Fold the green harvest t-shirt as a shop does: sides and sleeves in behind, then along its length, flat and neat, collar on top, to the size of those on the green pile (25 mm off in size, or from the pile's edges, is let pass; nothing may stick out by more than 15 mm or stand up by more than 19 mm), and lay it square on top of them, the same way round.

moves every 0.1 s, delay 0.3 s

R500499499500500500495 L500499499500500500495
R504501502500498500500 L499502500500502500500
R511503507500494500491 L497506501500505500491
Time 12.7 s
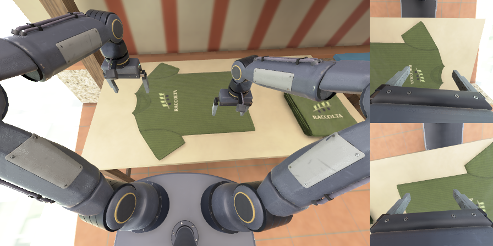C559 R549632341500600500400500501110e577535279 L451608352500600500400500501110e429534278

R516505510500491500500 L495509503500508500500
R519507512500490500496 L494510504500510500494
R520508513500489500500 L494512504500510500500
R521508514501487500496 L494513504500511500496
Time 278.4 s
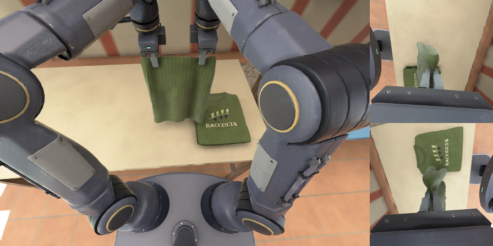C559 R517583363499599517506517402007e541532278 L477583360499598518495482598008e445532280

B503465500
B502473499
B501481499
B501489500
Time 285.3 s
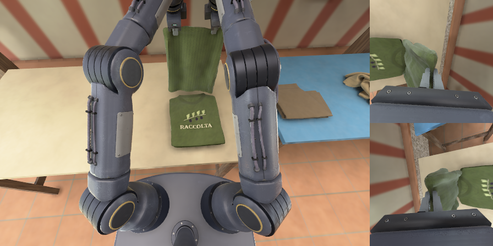C559 R533584415507588547506547412007e536552311 L493584412500588547494453588007e466553314

R499499504502500501500 L498500505502500499500
R498501507503499502500 L498501507503500499500
R498502507503499503500 L498502507503501499500
R498503506502499503500 L499503506503501499500
R498503506502498503500 L499504505503500498500
R499504505502498502500 L499504504
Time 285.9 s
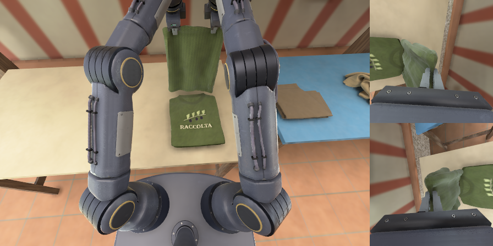C559 R533585418504587550506549413007e537553313 L492584415501587549494451587007e465554315

R499505502502498502500 L499505503502501499500
R499507501502499502500 L500507502
R499507501502499502500 L499507501
R499508501 L500508500501500499500
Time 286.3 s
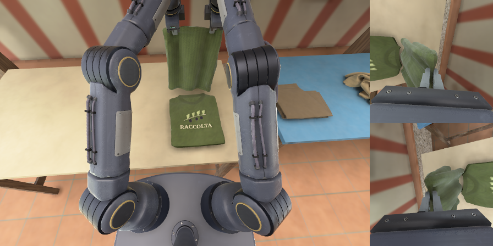C559 R532586420500586551505551414007e538554314 L492586418503586552493449586007e464554315

R499509500501499501500 L500508500
R499508499 L499507500
R500506499 L499506499501500500500
L500503499
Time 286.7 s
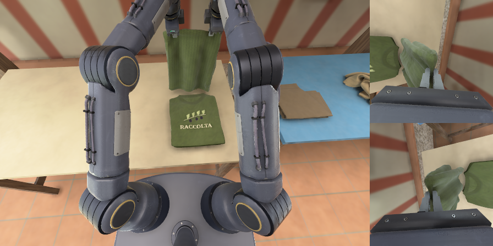C559 R532590421497585553505553415007e539553313 L492590419504585553494448585007e463553315

L500500498
R500499498
hold
hold
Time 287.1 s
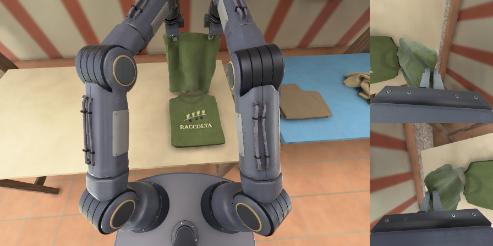C559 R532593422496585553506553416007e539552312 L492593419505584553494447584007e462552314

hold
hold
hold
hold
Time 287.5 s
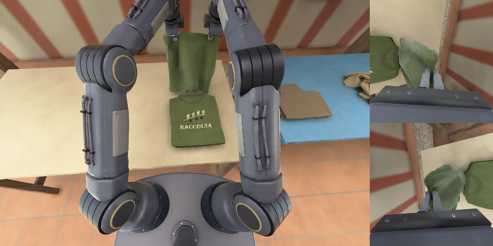C559 R532593422496585553506553416007e539552312 L492593419505584553494447584007e462552314

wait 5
R500501496500500501500 L499501495500501500500
R499503492 L499503491
R499504490 L500503489
R501504490 L500504489
R501505489 L500505489
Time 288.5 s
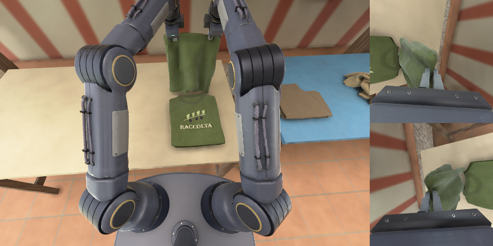C559 R532594421496585553505553415007e539552312 L492594418505585553494447585007e462552313

R500505488 L500505489
R500505488 L500505488
R501505487e498494491 L500505487
R501505486e498494491 L500505486
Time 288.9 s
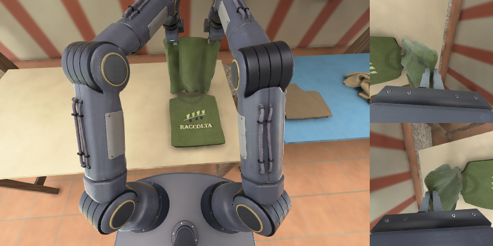C559 R532596417496585553505553415007e539547306 L492596414505585553495447585007e459547309

R500505485e500492490 L500505486
R501505485e501492490 L501505485
R501505484e501493490 L501505484
R501505484499499500500e501493490 L500505484
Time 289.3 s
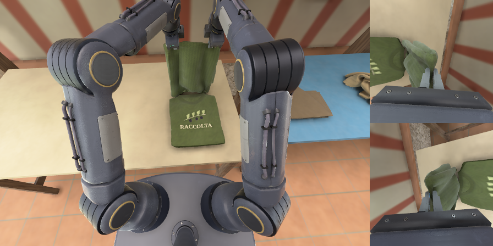C559 R532599411496585553505553415007e539543301 L492599409505585553495447585007e458544305

R501505484 L500505483
R501505483500500500500 L500505483499500500500
R501506482 L501506483
R501506482500500500500 L501506483
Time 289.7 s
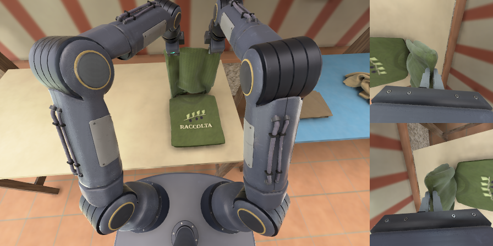C559 R532601406495585552505552415007e539540297 L492601403505584553495447585007e456541301

R501507482499500500500 L501507482
R501507483 L501507482
R501508483 L501508482499500500500
R501509483 L500509483
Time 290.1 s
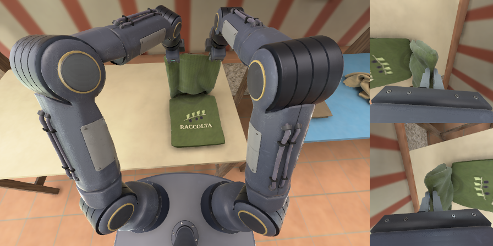C559 R532605398495585552505552415007e541536290 L493605395505585552495448585007e455538295

R501510483 L500510483
R501510483499500500500 L501510483
R501511483 L501511483499500500500
R501511483 L501512483
